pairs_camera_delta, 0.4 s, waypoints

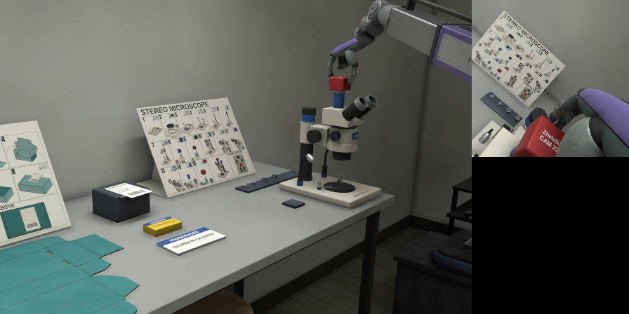R 325 -242 1640, -3 97 25, -76 -19 62, 47, tips 15 15 122, 23 77 123, 6 77 122, -8 28 64, -17 31 57. Base. Camera 530, 3 -97 -24

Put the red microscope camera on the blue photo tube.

position x=+0 y=+1 z=+0 rotation rx=-0.2 ry=+5.3 rz=+1.3 grip=-15 thumb thumb_x=+1 thumb_y=+15 thumb_z=-3 index index_x=-1 index_y=-9 index_z=-1 middle middle_x=+0 middle_y=-8 middle_z=-2 ring ring_x=+0 ring_y=+0 ring_z=-2 little little_x=+1 little_y=+0 little_z=+1 | base forward=+0 left=+0 turn_left=+0.0
